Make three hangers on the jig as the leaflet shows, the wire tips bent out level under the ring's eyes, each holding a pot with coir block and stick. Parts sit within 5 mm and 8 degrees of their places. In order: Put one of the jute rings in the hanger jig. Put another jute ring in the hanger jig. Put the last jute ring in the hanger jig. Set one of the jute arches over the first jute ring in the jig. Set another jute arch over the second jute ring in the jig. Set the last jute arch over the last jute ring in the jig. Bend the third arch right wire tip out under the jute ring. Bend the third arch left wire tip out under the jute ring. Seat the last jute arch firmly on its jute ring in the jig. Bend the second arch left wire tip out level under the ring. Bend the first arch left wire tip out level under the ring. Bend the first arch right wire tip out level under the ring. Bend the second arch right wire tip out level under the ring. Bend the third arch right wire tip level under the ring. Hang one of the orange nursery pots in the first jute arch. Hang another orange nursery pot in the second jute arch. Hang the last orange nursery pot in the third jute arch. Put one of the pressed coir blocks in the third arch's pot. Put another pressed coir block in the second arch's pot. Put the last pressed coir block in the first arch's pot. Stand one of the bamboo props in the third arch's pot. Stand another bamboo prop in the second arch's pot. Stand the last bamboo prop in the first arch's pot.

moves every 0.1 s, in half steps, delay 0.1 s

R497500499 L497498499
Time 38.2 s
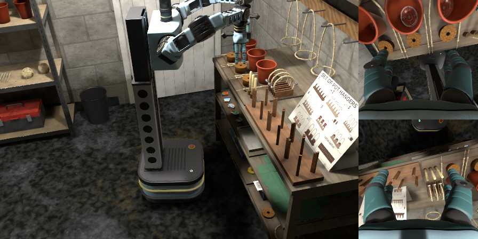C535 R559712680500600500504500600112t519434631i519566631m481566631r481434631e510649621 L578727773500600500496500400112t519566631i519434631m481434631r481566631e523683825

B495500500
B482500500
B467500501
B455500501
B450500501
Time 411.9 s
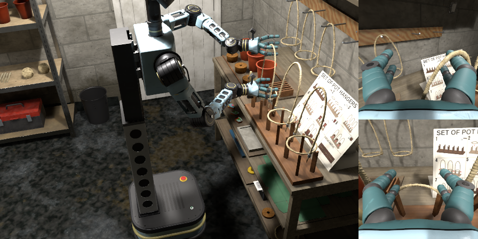C535 R599751661598510519519502402084t518450631i519550631m481551631r481450631e505738586 L604698674596493473474505404102t519561629i519443631m481443631r481557631e502679743

Rr500497499 L517494502t504491503
Lt503490503
Rm500499501 Lt503489503
Rr500498499
Lt503489502
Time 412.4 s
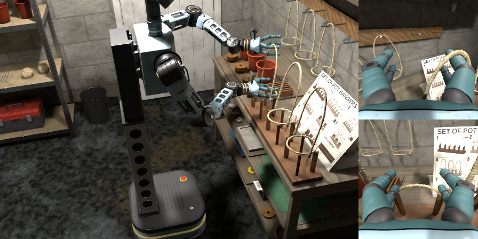C535 R599751661597511520520502402084t518450631i519550631m481552631r481449631e505738586 L606699674596493473473504404100t520560631i519443631m481443631r481557631e503680742

Rm500499500 Lt502490502
Rm500499500
Rr500499500 L498492501
Rm500499500 L490492499
L483492498t502492502
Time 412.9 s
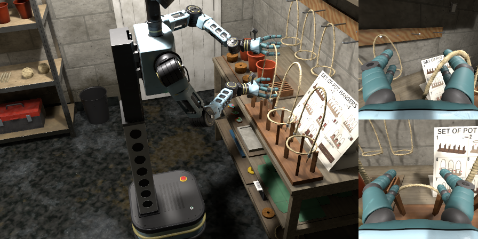C535 R599751661597511520520502402084t518450631i519550631m481551631r481449631e505738586 L605699674596493473473504404097t519557631i519443631m481443631r481557631e502680742

R491516493 L481494499
Rr500500499 L480494498
Rr500500499 L477494497t502495501
R492512495r500501500 L477494497
L477496497t502497501
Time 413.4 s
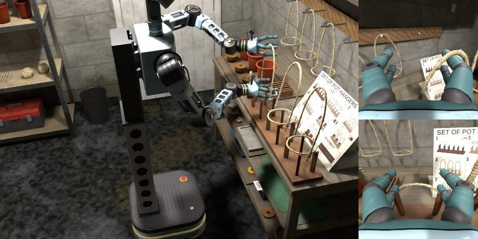C535 R599751661598509519519501402084t518450631i519550631m481550631r481449630e505738585 L601699674596493474474504403094t519553632i519443631m481443631r481557631e501680744

R494510494 L479498496t502498501
L484500496t502500500
R497508495 L486502496t502501500
R497506495r500501501 L489502497t502502499
L491504496t502502499
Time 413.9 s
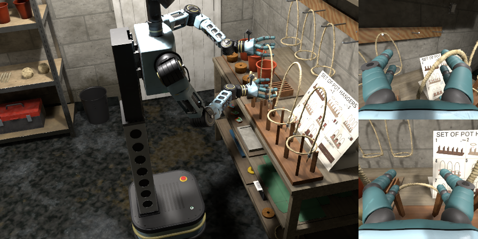C535 R598751661598506519519501402084t518450631i519550631m481550631r481449631e505738585 L598699673597494475475503403094t519553632i519443631m481443631r481557631e500680745

R498504497 L494506497t502502499
R498502497 L496508498t502502499
Rm500500499r500501500 L496510498t501503499
R498500497
Rr500502500
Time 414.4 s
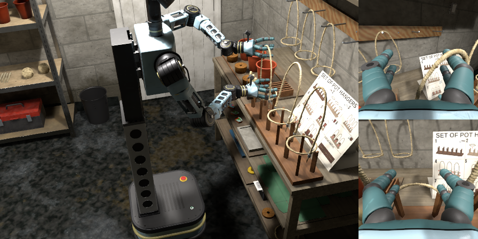C535 R598752661598505519519500402084t518450631i519550631m481550631r481450631e505738585 L597701673597494475475501403097t520556631i519443631m481443631r481557631e500681745

Lt500502500
Rr500501500 Lt499502500
Rm500500501 Lt499500500
Lt499499500
Lt499499500
hold
L487500501t500488500i500512500m500511500r500489500
L466500506e485494514
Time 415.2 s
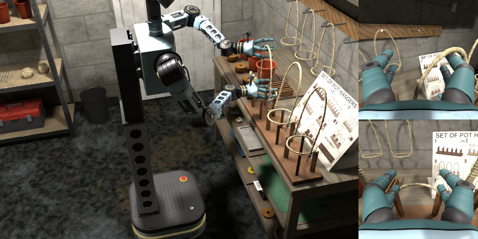C535 R598752661598505519519500402084t518450631i519550631m481550631r481450631e505738585 L597701673597495475475500403098t519557631i519443631m481443631r481557631e500681745

L444502512t500488500i500511500m500511500r500489500
L430502516t500488500i500511500m500511500r500489500
L428502512491498501500t500488500i500512500m500511500r500489500
L435498504477496500500t500488500i500511500m500511500r500489500
L447494489457492502500t500504500i500512500m500511500r500489500
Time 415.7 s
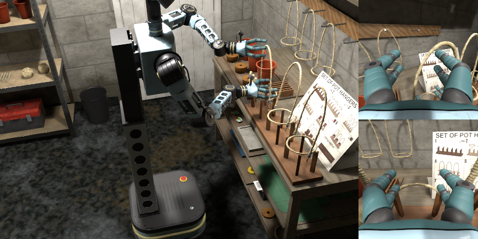C535 R598752661598505519519500402084t518450631i519550631m481550631r481450631e505738585 L587702676597495476475499403062t519538631i519460631m481459631r481541631e494680750

L462490478441488502500i500512500m500512500r500488500
L471488471432486503500i500512500m500512500r500488500
L476486468426486504500t500496500i500503499m500503499r500497499
Rm500500499r500499500 L476486468423486503500t500483498i500515495m500515495r500485495
L475486466423486503500t500490500i500504500m500505500r500495500e535546456
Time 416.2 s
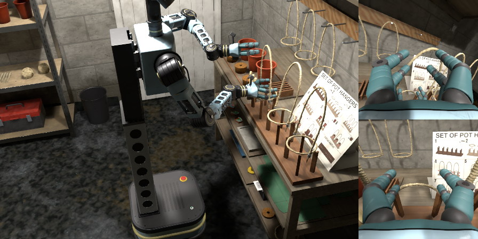C535 R598752661598505519519500402084t518450631i519550631m481550631r481450631e505738585 L579700673598490486483461409049t519540631i519475631m481474631r481526631e495687748

L477486465423484503500t500488500e537544453
Rm500501500 L477484465423484503500t500494499i500508498m500508498r500492498
L478484467423484503500t500482494i500525489m500526489r500474489
L476484468423484503500t500498500i500503500m500503500r500497500
L476486468425484502500t500491498i500508497m500508497r500491497
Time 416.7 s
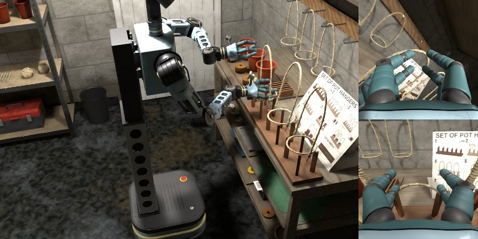C535 R598752661598505519519500402084t518450631i519550631m481550631r481450631e505738585 L574697666599490503493419442014t519520629i519489628m481489628r481511628e502697739

L477486469428486503500t500505504i500484506m500486505r500514505
Rm500501500 L485486471434486502500t500504502i500487504
L501488474444488503500
L517490478457492502500
L536494483473496502500
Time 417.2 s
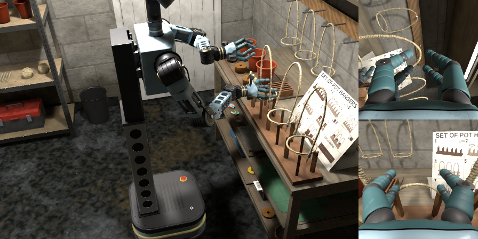C535 R598752661598505519519500402084t518450631i519550631m481550631r481450631e505738585 L571695661599497516499401488023t519520631i519481631m481481631r481519631e506706726

L549496489
L554498494
Rm500502500r500500499 L549498497499500498500
L538498498
L528500500
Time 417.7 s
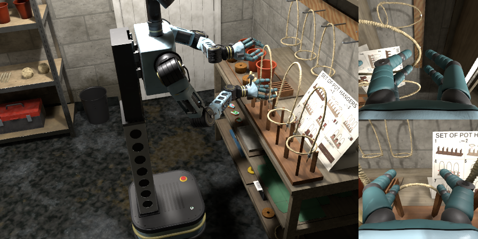C535 R598752661598505519519500402084t518450631i519550631m481550631r481450631e505738585 L581694659598500519500400500025t519521631i519479631m481480631r481521631e509707721

L522500501
L520500502
L520498502
Rr500500501 L518498503
hold
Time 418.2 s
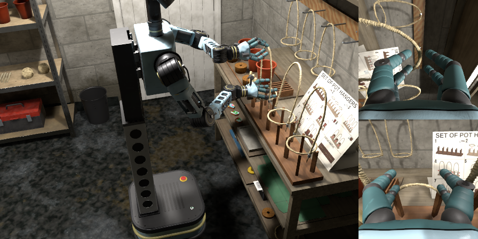C535 R598752661598505519519500402084t518450631i519550631m481550631r481450630e505738585 L587694659598500519500400500025t519521631i519479631m481480631r481521631e510706721

hold
hold
hold
L500498500t500497500i500504499m500505499r500495499
Rr500499500 L502498503t500489496i500518493m500518493r500482493
L503500505t500496499i500507498m500507498r500493498
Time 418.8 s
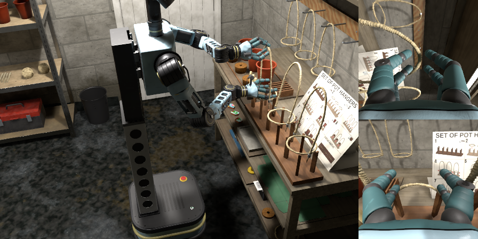C535 R598752661598505519519500402084t518450631i519550631m481550631r481450631e505738585 L588694659598500518500400500022t519519631i519481631m481482631r481518631e510706721

L503500505t500489496i500518493m500518492r500483493
Lt500484492i500523487m500528484r500477487
Lt500488495i500518491m500522489r500483491
Lt500509504i500486506m500491504r500513505
hold
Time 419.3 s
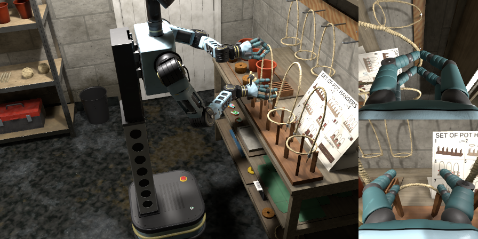C535 R598751661598505519519500402084t518450631i519550631m481550631r481450631e505738585 L589694660598500518500400500000t519508627i519497625m481492627r481503625e509705721

Rr500500499 Lr500513505
Rr500500499 Lm500494502
Li500498501r500502501
Rm500500499 Lm500499500
Rr500500501 Lt500496500i500505500m500505500r500496500
L500500500
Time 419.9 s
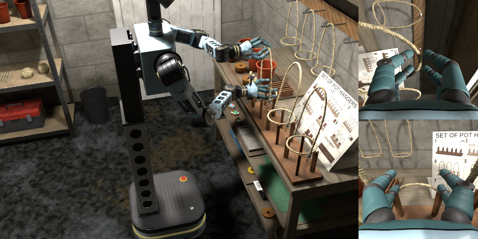C535 R598752661598505519519500402084t518450631i519550631m481550631r481450630e505738585 L589694660598500518500400500017t519517631i519483631m481483631r481517631e509705721

Lt500496500i500506500m500505500r500495500
Rm500501500 L500500500t500496501i500500499m500500499r500496501
Lt500496500i500499499m500499499r500496500
Lt500495500m500499500r500495500
Rm500500501 Lt500495500r500494500
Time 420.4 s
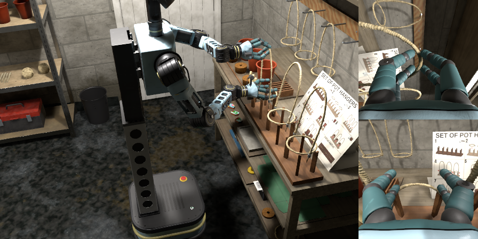C535 R598752661598505519519500402084t518450631i519550631m481550631r481450631e505738585 L589694660598500518500400500008t519509631i519485631m481485631r481510631e509705721

Lt500499500i500502500m500501500r500498500
Lr500499499
Li500503499
Rr500500499 Li500502499
hold
Li500501500
Lt500498499i500503499m500503499r500496498
Li500504499m500504499
Rm500500499
Lt500498499
hold
Rr500499501
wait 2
L499502498t500495498i500508497m500507497r500492497
L499504498t500492496i500513495m500512495r500487494
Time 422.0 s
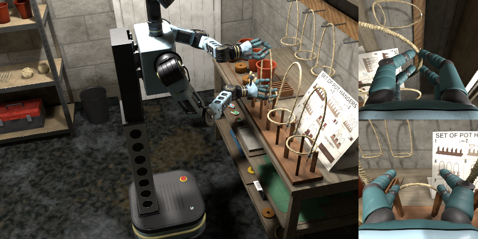C535 R598752661598505519519500402084t518450631i519550631m481550631r481450632e505738585 L589694660598500519500400500006t519509631i519487631m481487631r481509631e509705721

Lt500491496m500513495r500486494
Rm500500501 Li500512495r500486493
Lm500511495
Rr500499499
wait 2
R498502501 Lt499486493i500519491m500518491r500478488
R497504499 L497500499t499481489i500526485m500525485r500471482
R497508499 Lm500526485r500471481
R499510498 Li500526484
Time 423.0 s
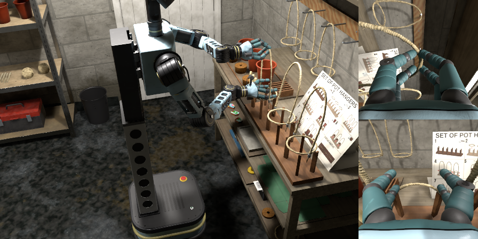C535 R598752661598505519519500402084t518450631i519550631m481551631r481450631e505738585 L589695660598499519499400500002t519507630i519489630m481489630r481508631e509706721

Rm500499499
L495500499
L494500497
L492500498
R499510498r500499500 L491500496
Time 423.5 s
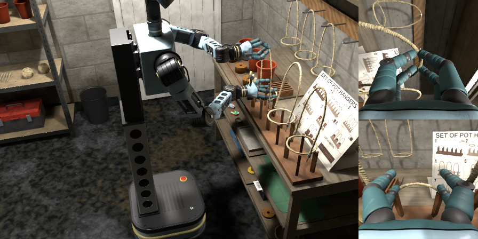C535 R598752661598505519519500402084t518450631i519550631m481550631r481450631e505738585 L589694660598500519500400500000t519507629i519490630m481489630r481507630e509706721

Rm500499500 L491500496
L492502498
hold
hold
hold
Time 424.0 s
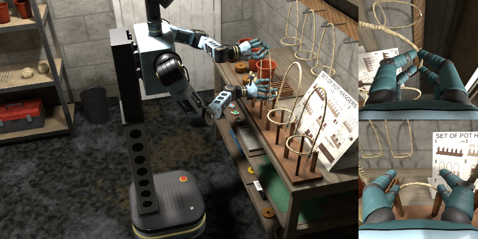C535 R598752661598504519519500402084t518450631i519550631m481550631r481450631e505738585 L587694660598499519499400500000t519507629i519490629m481490630r481507630e509706721

Rm500499501
Rr500498501
hold
hold
Rm500498500
hold
hold
Rr500498499
hold
hold
hold
hold
hold
hold
hold
hold
hold
hold
hold
hold
hold
Rm500499500
hold
Lt500483491i500525486r500472481
hold
Rr500498500
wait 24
Lt499484491r500471480
hold
hold
hold
hold
hold
hold
hold
hold
hold
L495502499
Rr500498501 L492502498
L489502497
L486502496
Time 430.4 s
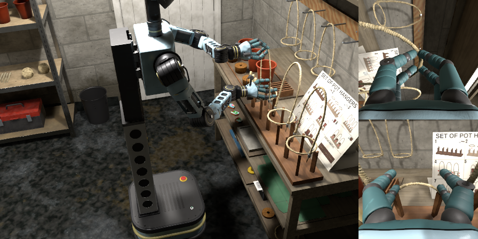C535 R598751661598504519519500402084t518450631i519550631m481550631r481450631e505738585 L587694660598499519499400500000t519507629i519490630m481490630r481507630e509706721

L486502496
L486502496
Rr500497499
hold
hold
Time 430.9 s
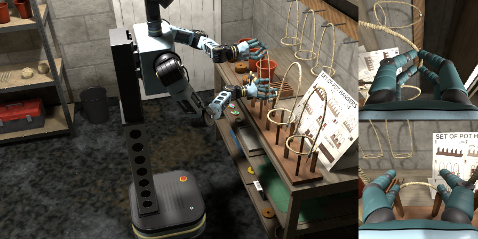C535 R598751661598504520520500402084t518450631i519550631m481550631r481450631e505738585 L585694660598499519499400500000t519507629i519490630m481490630r481507630e509706721

hold
hold
Rm500498501
hold
hold
hold
Rm500498500
hold
Lt500485492
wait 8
Rr500498499
hold
hold
Rm500498500
hold
hold
hold
Rr500498500
hold
hold
Rr500498501
hold
hold
hold
hold
hold
hold
Rr500497500
hold
hold
hold
hold
hold
hold
R500514500 L502502499t499480489i501531479m501531478r500465472
Rr500498499 L504502500t499479488i501532477m501533476r500464470
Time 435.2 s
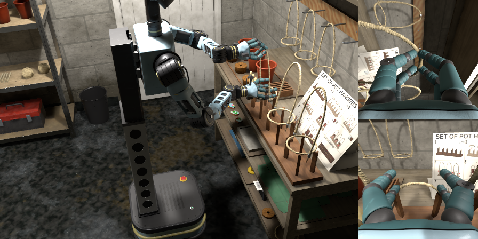C535 R598751661598504519519500402084t518450631i519550631m481550631r481450631e505738585 L585694660598499519499400500000t519507629i519490630m481490630r481507630e509706721

R500512500 L510502501i501533477
R500508500 L510502501
L510502501
R499504498 L510502501
R499498498
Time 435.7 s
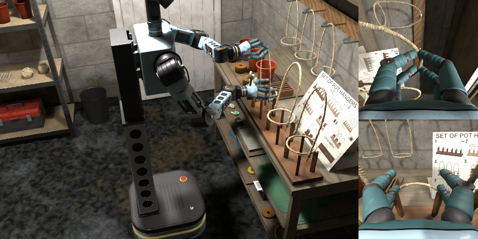C535 R598752661598505519519500402084t518450631i519550631m481550631r481450631e505738585 L588694660598500519500400500000t519506629i519491629m481490629r481506630e509706721

R497494499m500499500 L504502500t499484492i500526484m500526484r500471479
R492488498 Lt500494498i500509496m500510496r500489495e502492503
R484486496 Lt500501500i500499500m500499500r500501500
R468486493m500501500r500501500 L497502499t500503500i500497500m500497500r500503500
R453488491t500506500i500495500m500494500r500507501 Lt500504500i500496500m500495500r500504500
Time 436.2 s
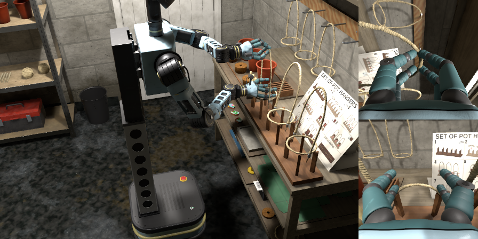C535 R597750660598505519519500402084t518450631i519550631m481549631r481448631e503739584 L589695660598500519500400500004t519509630i519489630m481488630r481509631e510705721

R439488487500500500500t500512500i500489500m500488500r500514501e474514471 Lt500519500i500482500m500482500r500519500
R428486484500498500500t500512500i500489500m500488500r500513500 L495500499t500527500i500478501m500479501r500527499
R415480478500494504500t500512500i500489500m500488500r500511500 L489500497t500520500i500484501m500485501r500520500
R404472475500486504500t500512500i500489500m500488500r500512500 L482500497t500508500r500509500
R411462487505470492500t500512500i500488500m500488500r500512500 L476500495t500500501i500497500m500497500
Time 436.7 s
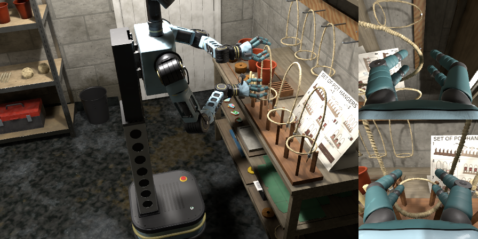C535 R583747657598507521521501402056t518465631i519538631m481536631r481463631e496742575 L588695660598500518500400500049t519534630i519469631m481469631r481533631e509705722

R429454505512454477500t500512500i500488500m500488500r500512500 L474500495
R450450522519444461500t500511500i500487500m500488500r500512500e525478420 L473500493
R468452533522438455500t500505500i500492500m500495500r500506500 L474500495
R475456536515436451500t500504500i500494500m500495500r500506500 L474498495
R475462533505436449500t500503499i500495499m500496499r500505499 L474498495
